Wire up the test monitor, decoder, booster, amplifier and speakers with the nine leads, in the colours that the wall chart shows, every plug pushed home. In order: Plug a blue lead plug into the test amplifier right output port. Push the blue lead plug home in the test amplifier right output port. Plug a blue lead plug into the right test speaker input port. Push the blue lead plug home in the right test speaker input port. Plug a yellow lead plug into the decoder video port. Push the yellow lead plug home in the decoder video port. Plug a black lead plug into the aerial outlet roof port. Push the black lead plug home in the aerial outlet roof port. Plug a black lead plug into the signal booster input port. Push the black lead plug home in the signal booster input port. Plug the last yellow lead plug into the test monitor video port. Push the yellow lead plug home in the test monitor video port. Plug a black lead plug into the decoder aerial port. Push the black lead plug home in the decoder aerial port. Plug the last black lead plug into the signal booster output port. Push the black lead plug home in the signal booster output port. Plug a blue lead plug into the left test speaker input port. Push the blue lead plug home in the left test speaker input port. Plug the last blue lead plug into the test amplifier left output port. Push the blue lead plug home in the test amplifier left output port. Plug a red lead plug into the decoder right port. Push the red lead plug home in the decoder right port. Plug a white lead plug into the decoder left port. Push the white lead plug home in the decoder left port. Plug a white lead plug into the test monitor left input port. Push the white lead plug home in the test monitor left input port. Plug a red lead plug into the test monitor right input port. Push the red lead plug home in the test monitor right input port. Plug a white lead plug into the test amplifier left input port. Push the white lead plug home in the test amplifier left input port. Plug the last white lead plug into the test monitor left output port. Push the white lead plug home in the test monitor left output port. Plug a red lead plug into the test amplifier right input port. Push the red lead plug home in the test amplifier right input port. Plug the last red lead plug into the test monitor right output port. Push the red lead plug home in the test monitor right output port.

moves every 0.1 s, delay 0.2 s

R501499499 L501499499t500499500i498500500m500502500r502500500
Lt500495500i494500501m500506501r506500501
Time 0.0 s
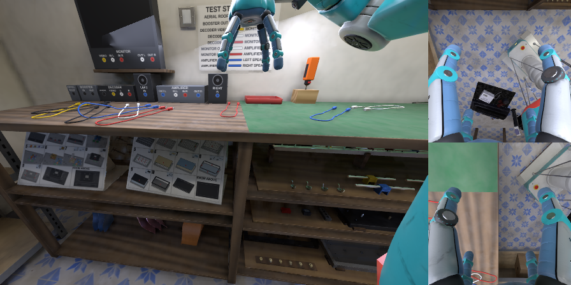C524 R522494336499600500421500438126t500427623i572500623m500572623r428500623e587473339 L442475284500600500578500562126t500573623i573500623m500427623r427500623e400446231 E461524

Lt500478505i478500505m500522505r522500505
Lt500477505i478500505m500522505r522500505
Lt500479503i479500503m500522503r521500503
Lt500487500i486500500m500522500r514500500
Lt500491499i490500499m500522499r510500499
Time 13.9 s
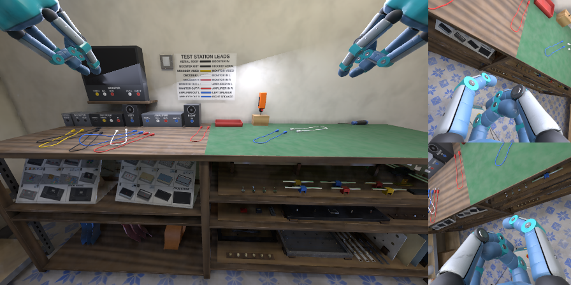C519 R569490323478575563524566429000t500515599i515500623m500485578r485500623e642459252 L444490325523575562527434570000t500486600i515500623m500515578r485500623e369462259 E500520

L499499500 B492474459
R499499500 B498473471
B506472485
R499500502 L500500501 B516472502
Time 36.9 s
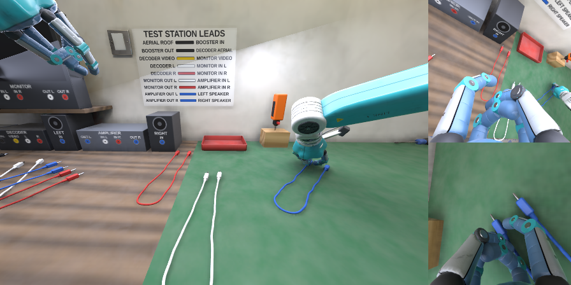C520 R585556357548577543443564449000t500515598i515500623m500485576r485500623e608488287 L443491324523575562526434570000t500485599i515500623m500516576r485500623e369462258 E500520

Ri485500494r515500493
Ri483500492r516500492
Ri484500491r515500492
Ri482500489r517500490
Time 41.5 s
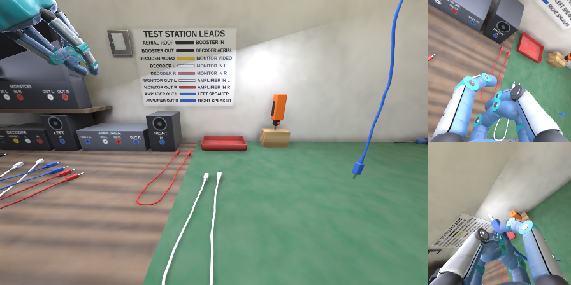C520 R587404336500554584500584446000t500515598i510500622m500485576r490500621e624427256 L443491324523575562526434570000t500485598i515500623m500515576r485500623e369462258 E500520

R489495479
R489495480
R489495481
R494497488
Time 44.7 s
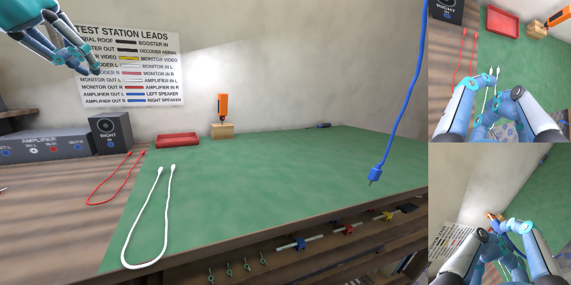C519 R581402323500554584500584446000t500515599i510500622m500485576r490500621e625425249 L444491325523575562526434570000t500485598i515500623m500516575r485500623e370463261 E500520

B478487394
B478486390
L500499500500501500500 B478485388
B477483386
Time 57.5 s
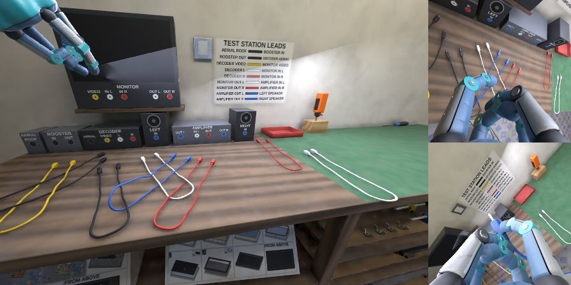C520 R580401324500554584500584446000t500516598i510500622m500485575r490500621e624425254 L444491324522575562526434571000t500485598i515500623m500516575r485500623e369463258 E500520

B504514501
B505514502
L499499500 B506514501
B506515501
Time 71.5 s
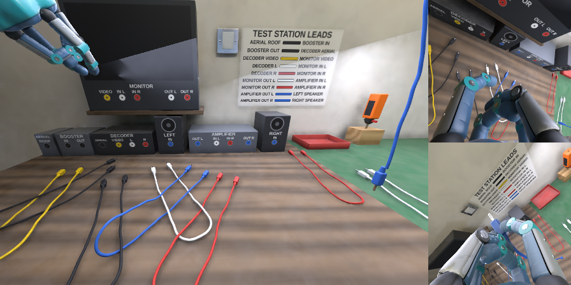C520 R580401324500554584500584446000t500516598i510500622m500485575r490500621e624425253 L443491325522575562526434571000t500484598i515500623m500516574r485500623e369463258 E500520

hold
hold
hold
hold
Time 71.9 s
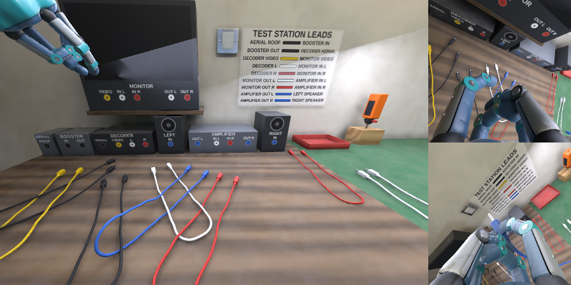C520 R580401324500554584500584446000t500516598i510500622m500484574r490500621e624425253 L443491325522575562526434571000t500484598i515500623m500516574r485500623e369463258 E500520

hold
hold
hold
hold
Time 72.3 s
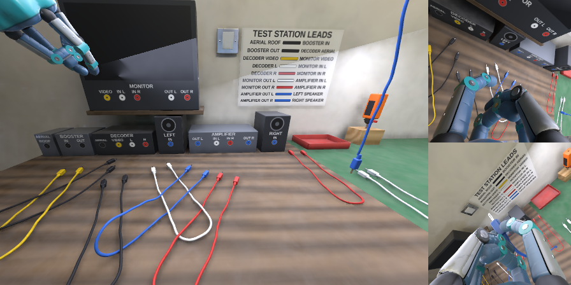C520 R580401324500554584500584446000t500516597i510500622m500485575r490500621e624425253 L443491325522575562526434571000t500484597i515500623m500516574r485500623e369463258 E500520

hold
hold
hold
hold
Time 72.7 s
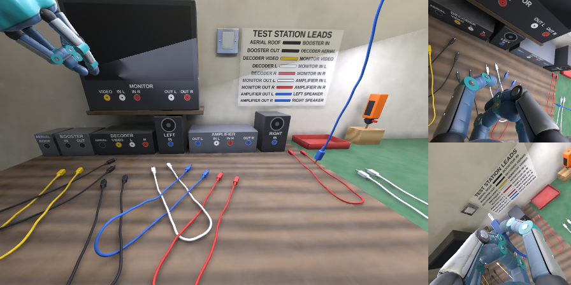C520 R580401324500554584500584446000t500516598i510500622m500485574r490500621e624425253 L443491325522575562526434571000t500484598i515500623m500516574r485500623e369463258 E500520

hold
hold
hold
hold
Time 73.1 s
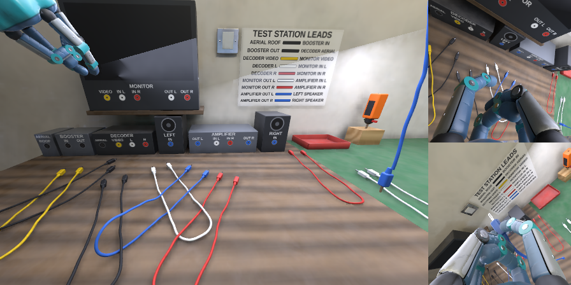C520 R580401324500554584500584446000t500516598i510500622m500484574r490500621e624425253 L443491325522575562526434571000t500484597i515500623m500516574r485500623e369463258 E500520

hold
hold
hold
hold
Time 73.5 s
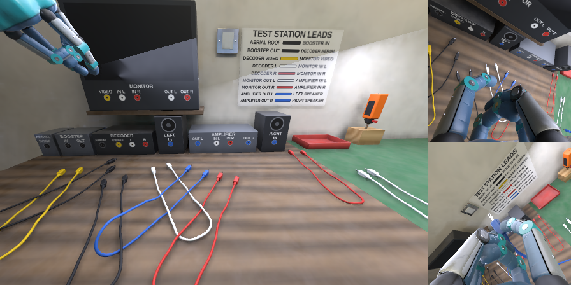C520 R580401324500554584500584446000t500516597i510500622m500485574r490500621e624425253 L443491325522575562526434571000t500484597i515500623m500516574r485500623e369463258 E500520

hold
hold
hold
hold
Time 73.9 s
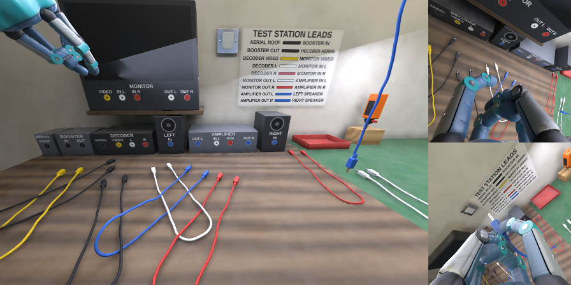C520 R580401324500554584500584446000t500516598i510500622m500485574r490500621e624425253 L443491325522575562526434571000t500484598i515500623m500516574r485500623e369463258 E500520

hold
hold
hold
hold
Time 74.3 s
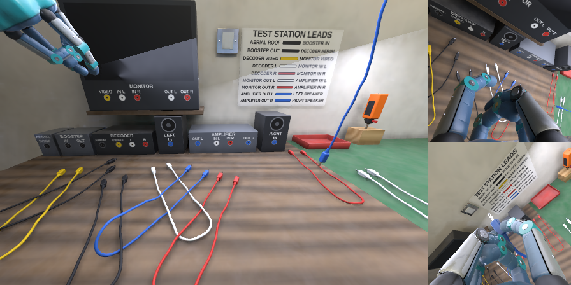C520 R580401324500554584500584446000t500516598i510500622m500484574r490500621e624425253 L443491325522575562526434571000t500484597i515500623m500516574r485500623e369463258 E500520

hold
hold
hold
hold
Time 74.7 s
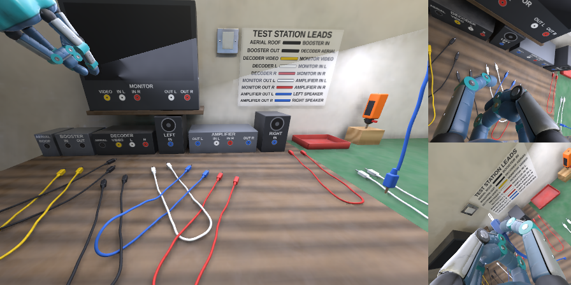C520 R580401324500554584500584446000t500516598i510500622m500485574r490500621e624425253 L443491325522575562526434571000t500484598i515500623m500516574r485500623e369463258 E500520

hold
hold
hold
hold
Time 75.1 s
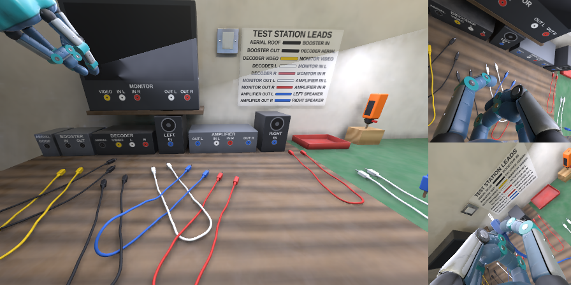C520 R580401324500554584500584446000t500516598i510500622m500484574r490500621e624425253 L443491325522575562526434571000t500484597i515500623m500516574r485500623e369463258 E500520

hold
hold
hold
hold
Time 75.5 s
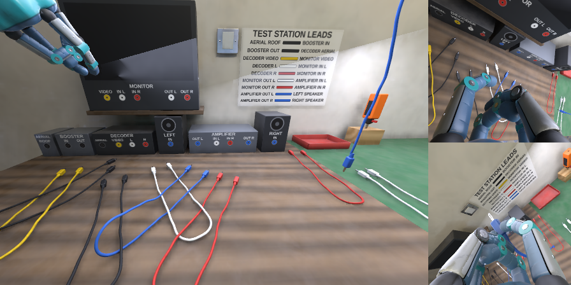C520 R580401324500554584500584446000t500516598i510500622m500484574r490500621e624425253 L443491325522575562526434571000t500484597i515500623m500516574r485500623e369463258 E500520

hold
hold
hold
hold
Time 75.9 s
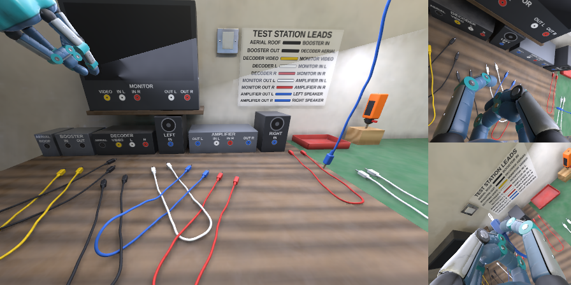C520 R580401324500554584500584446000t500516598i510500622m500485574r490500621e624425253 L443491325522575562526434571000t500484598i515500623m500516574r485500623e369463258 E500520

hold
hold
hold
hold
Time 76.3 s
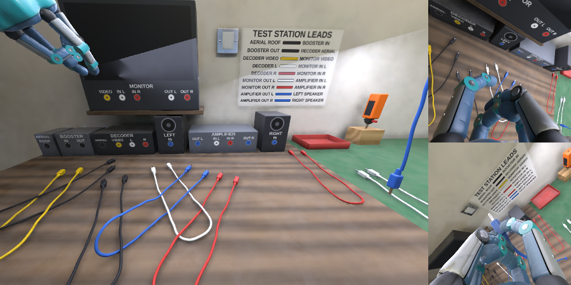C520 R580401324500554584500584446000t500516598i510500622m500484574r490500621e624425253 L443491325522575562526434571000t500484597i515500623m500516574r485500623e369463258 E500520

hold
hold
hold
hold
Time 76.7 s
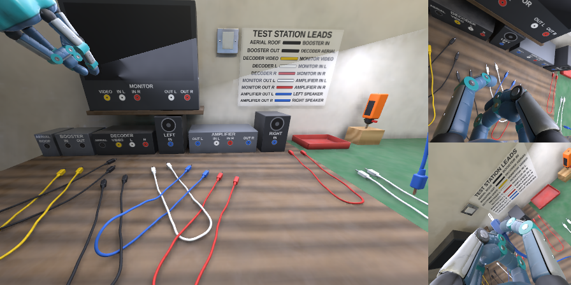C520 R580401324500554584500584446000t500516597i510500622m500485574r490500621e624425253 L443491325522575562526434571000t500484598i515500623m500516574r485500623e369463258 E500520

hold
hold
hold
hold
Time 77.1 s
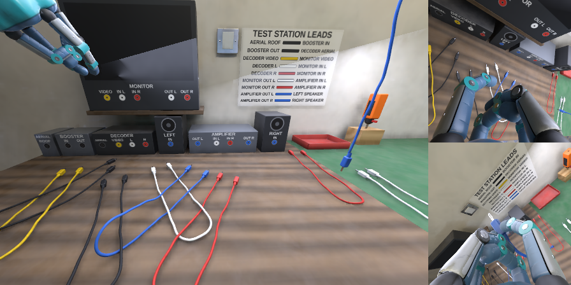C520 R580401324500554584500584446000t500516598i510500622m500485574r490500621e624425253 L443491325522575562526434571000t500484597i515500623m500516574r485500623e369463258 E500520

hold
hold
hold
hold
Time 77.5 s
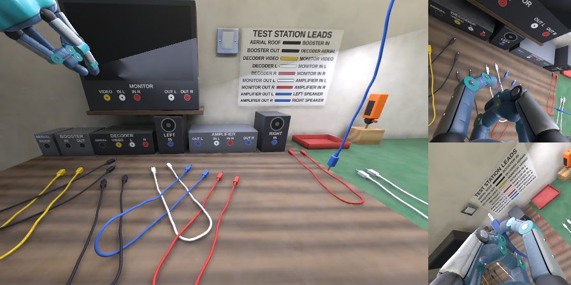C520 R580401324500554584500584446000t500516598i510500622m500484574r490500621e624425253 L443491325522575562526434571000t500484597i515500623m500516574r485500623e369463258 E500520

hold
hold
hold
hold
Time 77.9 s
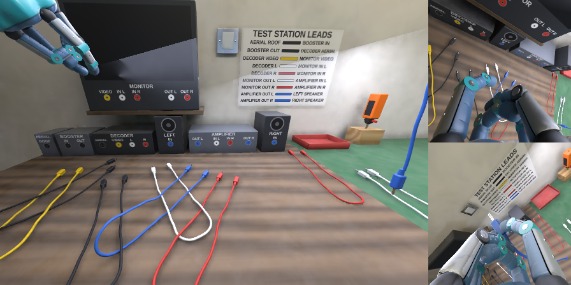C520 R580401324500554584500584446000t500516597i510500622m500485574r490500621e624425253 L443491325522575562526434571000t500484598i515500623m500516574r485500623e369463258 E500520

hold
hold
hold
hold
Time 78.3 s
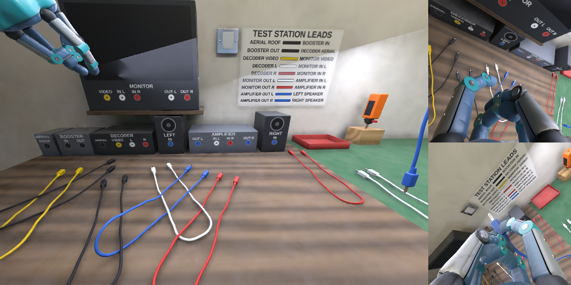C520 R580401324500554584500584446000t500516598i510500622m500485574r490500621e624425253 L443491325522575562526434571000t500484597i515500623m500516574r485500623e369463258 E500520

hold
hold
hold
hold
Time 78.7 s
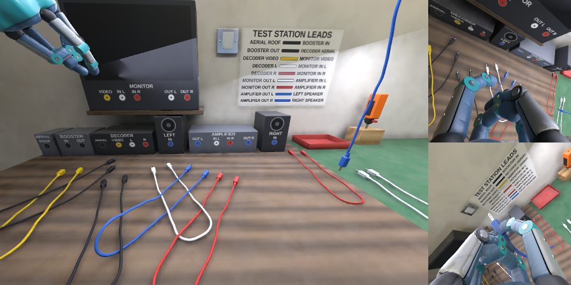C520 R580401324500554584500584446000t500516598i510500622m500484574r490500621e624425253 L443491325522575562526434571000t500484597i515500623m500516574r485500623e369463258 E500520

hold
hold
hold
hold
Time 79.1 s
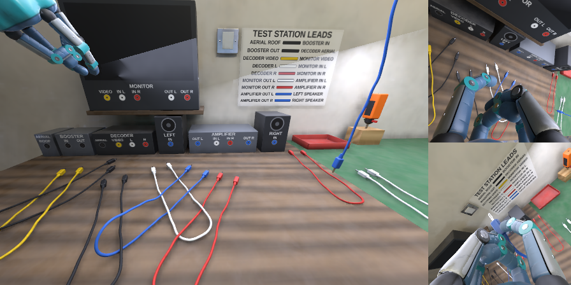C520 R580401324500554584500584446000t500516598i510500622m500485574r490500621e624425253 L443491325522575562526434571000t500484597i515500623m500516574r485500623e369463258 E500520

hold
hold
hold
R497501510
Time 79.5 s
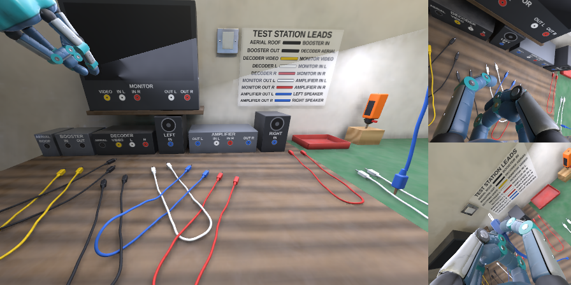C520 R580401324500554584500584446000t500516598i510500622m500484574r490500621e624425253 L443491325522575562526434571000t500484597i515500623m500516574r485500623e369463258 E500520

R493503522
R491505528
R491505527
R492504526
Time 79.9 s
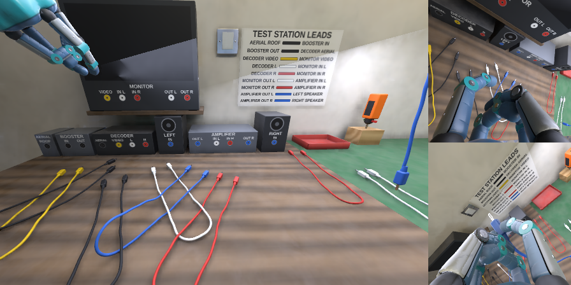C520 R578403330500554584500584446000t500516598i510500622m500484574r490500621e621425257 L443491325522575562526434571000t500484598i515500623m500516574r485500623e369463258 E500520

R492503525
R492504526
R492504526500500500500
R492504526499500500500
